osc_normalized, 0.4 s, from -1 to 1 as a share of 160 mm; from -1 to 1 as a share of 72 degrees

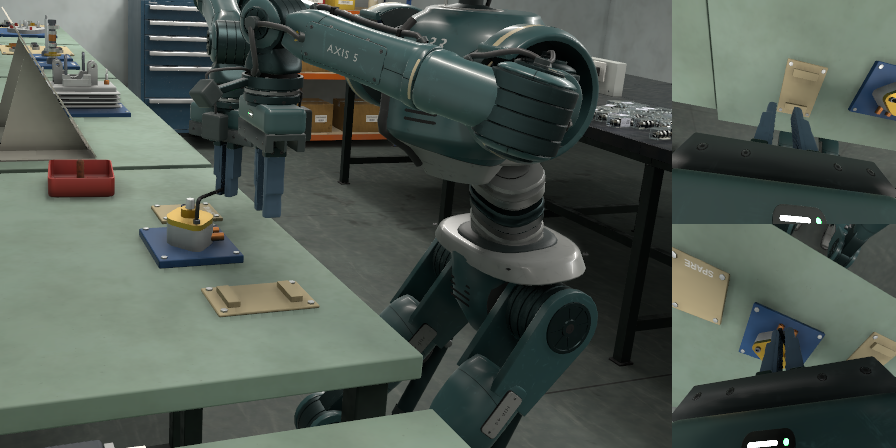R 395 -23 88, 1 -2 -100, -61 79 -2, 6. L 419 241 138, 0 1 -100, -1 -100 -1, 22. Base. Camera 735 1183 417, -38 -88 -29, -92 38 7

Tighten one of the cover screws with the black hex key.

[-0.061, 0.120, -0.006, 0.003, 0.002, -0.233, 1.00, 0.000, 0.000, 0.000, 0.000, 0.000, 0.000, 0.60, 0.000, 0.000, 0.000]
